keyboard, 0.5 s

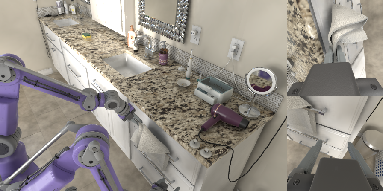R 138 911 548, 48 57 67, 81 0 -58, 68. L -16 738 800, 52 82 26, -73 58 -37, 9. Camera 1618, 1 58 82, 100 -1 0

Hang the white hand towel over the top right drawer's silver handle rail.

R> s1 z3 L> a40 f58 s30 q2 x4
